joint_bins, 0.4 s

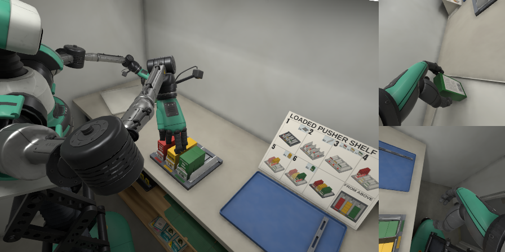R joints 121 49 -103 114 96 -115 153, 404 -219 333, 5 16 -99, -5 -99 -16, 51, tips 15 14 124, 24 80 126, 6 80 125, -10 40 66, -22 39 60. L joints 63 69 -79 46 145 -49 -94, 533 565 96, 27 4 -96, -75 63 -18, 70, tips 15 -4 124, 24 -89 125, 6 -89 125, -10 -40 66, -22 -39 59. Torso joints 357. Base. Camera 218 -692 772, 35 72 -60, 92 -39 6

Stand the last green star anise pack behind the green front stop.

128 128 128 128 128 128 128 136 128 128 128 128 128 128 128 128 128 128 128 128 128 128 128 128 127 128 127 128 128 128 153 128 122 128 128 132 128 128 132 128 128 128 128 128 128 128 128 128 128 128
